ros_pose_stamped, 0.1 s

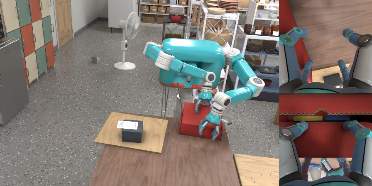R 394 75 113, 38 -5 -93, 74 62 27, 93, tips 0 -52 123, 53 0 124, 0 54 123, -54 0 123. L 563 79 71, 16 -27 -95, 81 59 -3, 91, tips 0 52 123, 53 0 123, 0 -53 123, -52 0 123. Base. Camera 1861 -228 940, -89 -6 -45, -8 100 4
right_pose: {position: {x: 0.3944, y: 0.0745, z: 0.1127}, orientation: {x: 0.430, y: 0.882, z: 0.063, w: 0.182}}
right_gripper: {position: 0.0932}
right_thumb: {thumb_x: 0.0000, thumb_y: -0.0525, thumb_z: 0.1230}
right_index: {index_x: 0.0525, index_y: 0.0000, index_z: 0.1236}
right_middle: {middle_x: 0.0000, middle_y: 0.0541, middle_z: 0.1228}
right_ring: {ring_x: -0.0545, ring_y: 0.0000, ring_z: 0.1233}
left_pose: {position: {x: 0.5626, y: 0.0791, z: 0.0710}, orientation: {x: 0.447, y: 0.881, z: -0.083, w: 0.134}}
left_gripper: {position: 0.0907}
left_thumb: {thumb_x: 0.0000, thumb_y: 0.0515, thumb_z: 0.1232}
left_index: {index_x: 0.0531, index_y: 0.0000, index_z: 0.1230}
left_middle: {middle_x: 0.0000, middle_y: -0.0526, middle_z: 0.1230}
left_ring: {ring_x: -0.0517, ring_y: 0.0000, ring_z: 0.1229}
base: {forward: 0.0000, left: 0.0000, turn_left: 0.000}

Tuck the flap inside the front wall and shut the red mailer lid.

right_pose: {position: {x: 0.3876, y: 0.0738, z: 0.1109}, orientation: {x: 0.440, y: 0.890, z: 0.041, w: 0.113}}
right_gripper: {position: 0.0782}
right_thumb: {thumb_x: 0.0000, thumb_y: -0.0517, thumb_z: 0.1232}
right_index: {index_x: 0.0498, index_y: 0.0000, index_z: 0.1231}
right_middle: {middle_x: 0.0000, middle_y: 0.0516, middle_z: 0.1230}
right_ring: {ring_x: -0.0512, ring_y: 0.0000, ring_z: 0.1232}
left_pose: {position: {x: 0.5769, y: 0.0790, z: 0.0784}, orientation: {x: 0.482, y: 0.862, z: -0.081, w: 0.133}}
left_gripper: {position: 0.0918}
left_thumb: {thumb_x: 0.0000, thumb_y: 0.0521, thumb_z: 0.1232}
left_index: {index_x: 0.0521, index_y: 0.0000, index_z: 0.1230}
left_middle: {middle_x: 0.0000, middle_y: -0.0526, middle_z: 0.1240}
left_ring: {ring_x: -0.0510, ring_y: 0.0000, ring_z: 0.1237}
